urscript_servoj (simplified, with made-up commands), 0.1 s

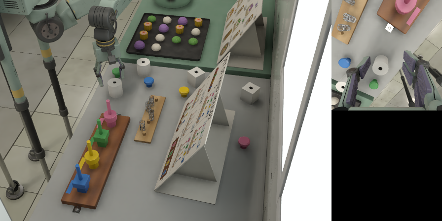R joints -40 104 69 129 66 96 -35, 527 -159 135, 1 -1 -100, -84 -54 0, 68. Torso joints 606. Base. Camera 992 -1255 1081, -17 70 -69, 98 21 -2
servoj([-0.7061, 1.8197, 1.2072, 2.2539, 1.1526, 1.6773, -0.6117])
rq_move(110)
set_torso([0.606])
set_base([0.000, 0.000, 0.0000])

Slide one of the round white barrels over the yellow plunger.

servoj([-0.8381, 1.7756, 1.1890, 2.3409, 1.1552, 1.6911, -0.5626])
